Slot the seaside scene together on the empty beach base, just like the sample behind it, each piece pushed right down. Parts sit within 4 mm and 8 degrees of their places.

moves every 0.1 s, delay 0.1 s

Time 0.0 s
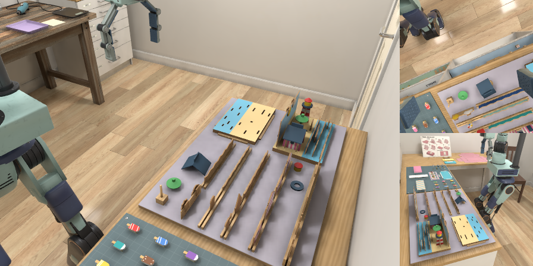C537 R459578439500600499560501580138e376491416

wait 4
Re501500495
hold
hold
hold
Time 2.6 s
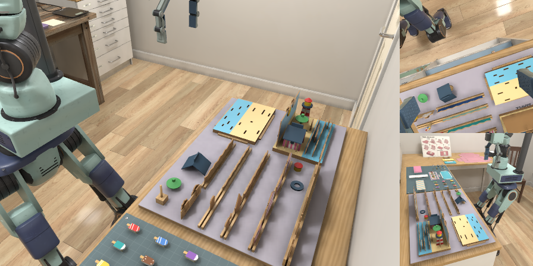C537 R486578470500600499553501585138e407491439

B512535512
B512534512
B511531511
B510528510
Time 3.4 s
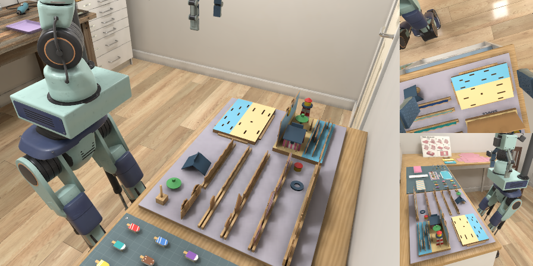C537 R506578495500600499547501588138e428491459

B503509503
hold
hold
hold
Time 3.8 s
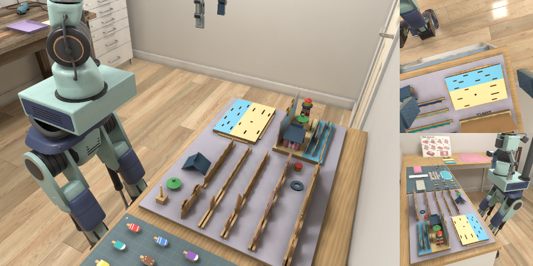C537 R509578499500600499546501589138e431491462

hold
hold
R501507496500498500460
R502514491500495500460
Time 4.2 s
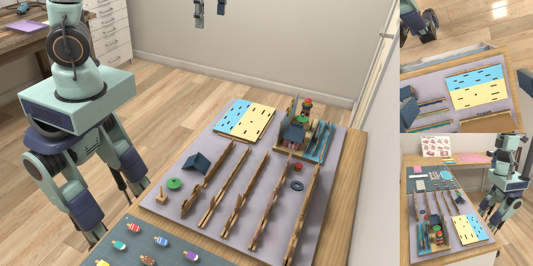C537 R508578499500600499546501589138e431491462

R504520482500490500460
R506522474500486500460
R508524468500483500460
R509526465500481500460
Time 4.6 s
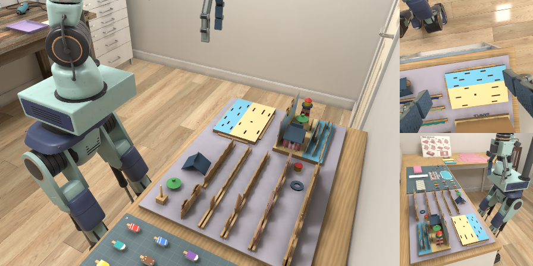C537 R510585492500600499533501594100e432491461

R509527465500481500460
R508527466500481499460
R508527465499481499460
R508527465499481500471
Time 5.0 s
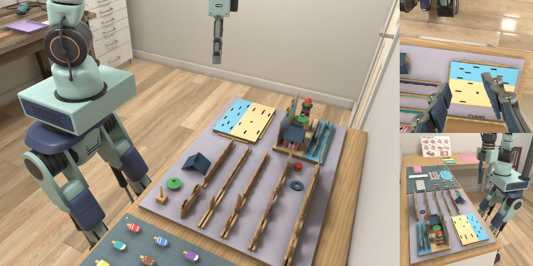C537 R514597477500600500505500600042e436492458

R509528466500481500500
R508528466500480500500
R508528466499480499500
R508528466499481499500
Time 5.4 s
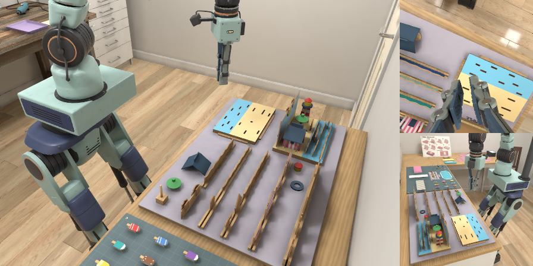C537 R517609462499600500476500597013e443494455

R508528466500481500500
R508528465500481500500
R508528466499481499500
R508527466499480499500
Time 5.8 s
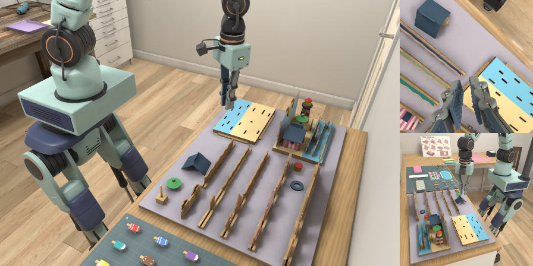C537 R521622447499600500450499586013e452498449

R509526467500481500500
R509527466500481500500
R508527466500481499500
R508526468499482499500
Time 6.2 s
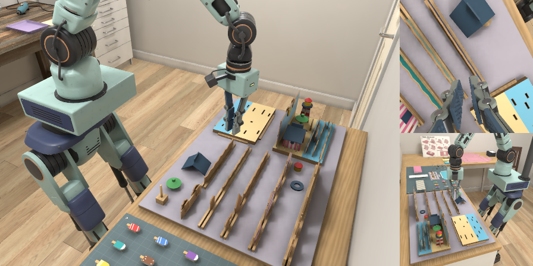C537 R524634432499600500427499568013e461504440

R506524473499484500500
R505522479500488500500
R503519486500492499500
R502515493
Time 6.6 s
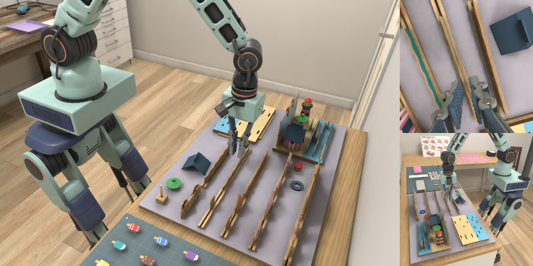C537 R527644420499600500413499549013e468511431

R501508498
R500502500499500500500
hold
hold
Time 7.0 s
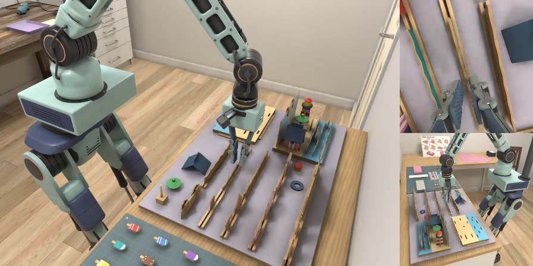C537 R527649418499600500411499546013e470514429

R500507499
R499514499
R499514500
R499509500
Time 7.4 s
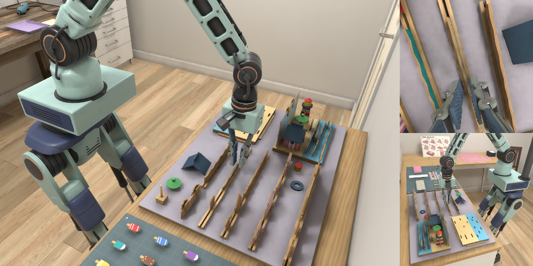C537 R527652418499600500411500546013e471515429

hold
R500502500
hold
R500500500
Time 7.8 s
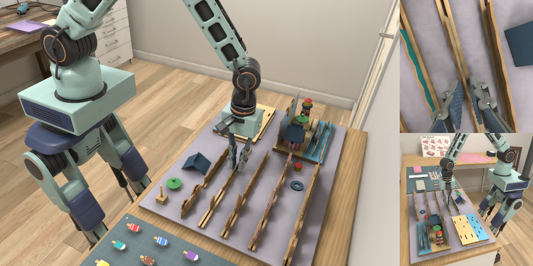C537 R527654418499600499411500546013e472516428

R500499500500500500486
hold
R500500500
hold
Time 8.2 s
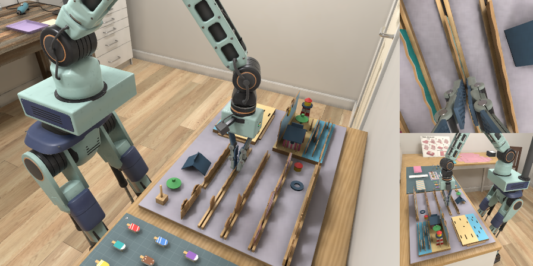C537 R527654419499600499411500546002e472516428

hold
hold
R500499500
R500495500
R500490501
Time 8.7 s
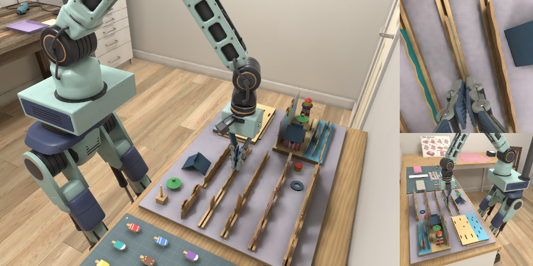C537 R527654418499600499411500546002e472516428

R500486503
R500484507
R500484517
R500485528
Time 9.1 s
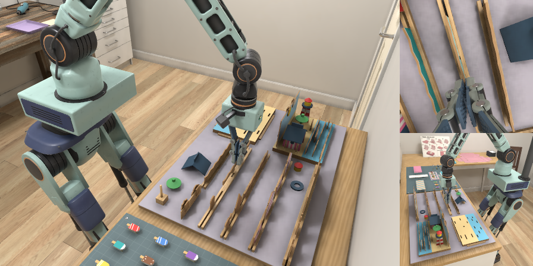C537 R527648420499600499411500546002e469513430

R500486539
R499489547
R499493551
R500496552
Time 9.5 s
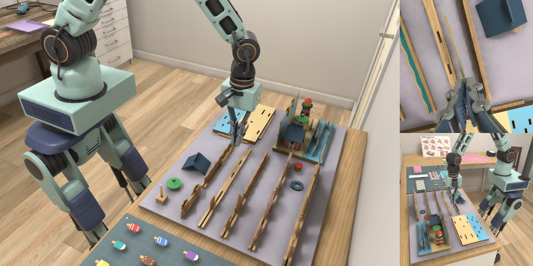C537 R527642436500600499411500546002e467509438

R499500552
R499503551
R499505551
R500506552
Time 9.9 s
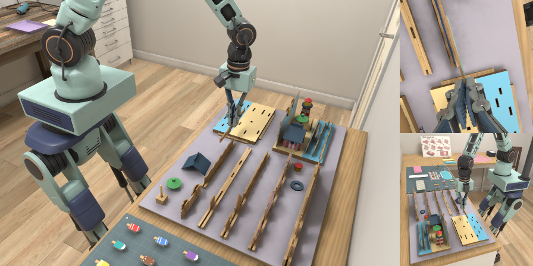C537 R527642458499600499411500546002e468508449

R500507552
R499507548
R499507541
R499507533
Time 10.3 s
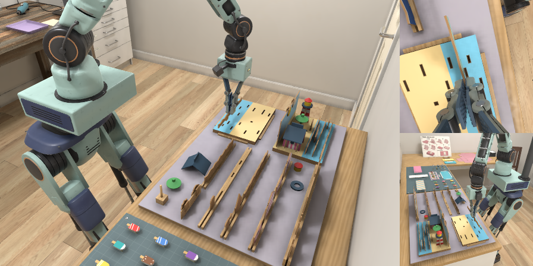C537 R527645480499600499411500546002e471510460

R500507521
R500507511
R500506504
R500504501
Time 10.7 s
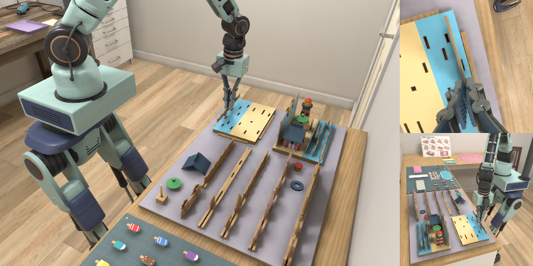C537 R527648490499600499411500546002e474513466

hold
R500501499
hold
hold
hold
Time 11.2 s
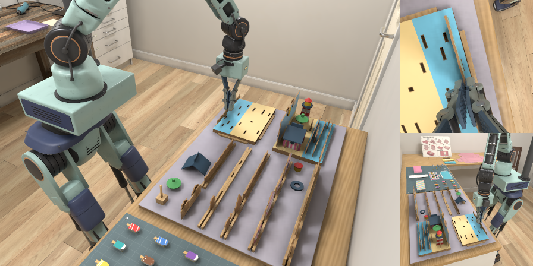C537 R527649490500600499411500546002e474514466

R500501501
R501502501500499500500
R501503500
R500504500
R500505500
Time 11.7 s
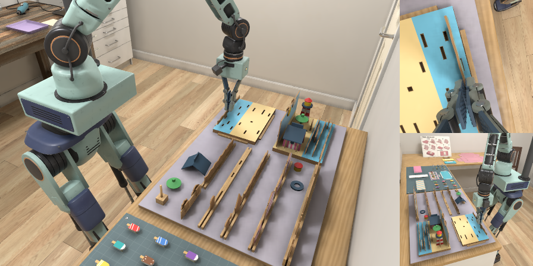C537 R527650491500600499411500545002e475514466

R500505500
R500505500
R500505500
R500505500
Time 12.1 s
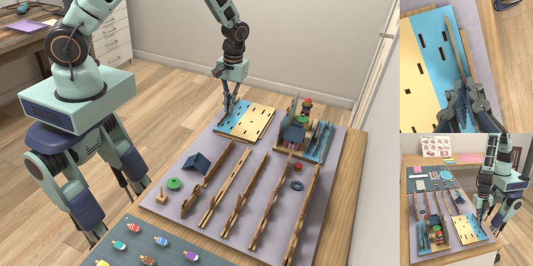C537 R527652491500600499411500545002e476515466

R500504500
hold
R500501500
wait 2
R500501500500500500510
R500501500500500500508
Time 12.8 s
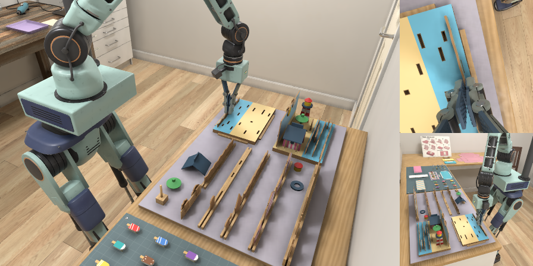C537 R527653491500600499411500545002e476516466

hold
hold
R500494499
R501483496
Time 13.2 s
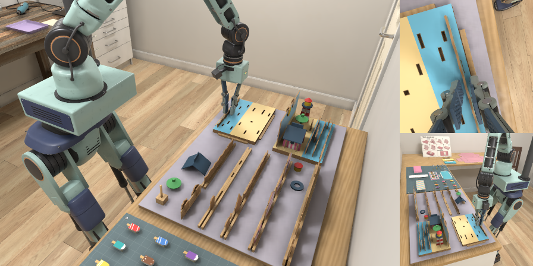C537 R527653491500600499411500545014e477516466

R502477489e487487493
R504478479e488488489
R506484468
R508489459
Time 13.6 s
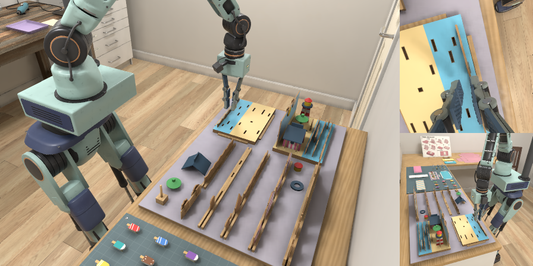C537 R528645486500600499411500545014e472511463

R509493454
R509496452
R509498451
R509499451
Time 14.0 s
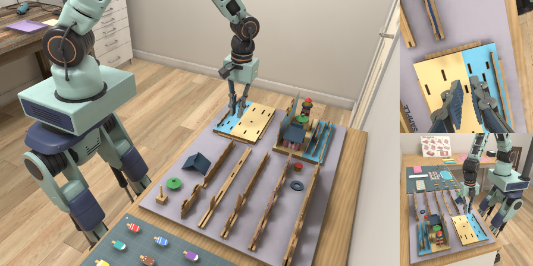C537 R531641466500600499411500545014e471510453

R509500450
R509500451
R508501451
R509502450
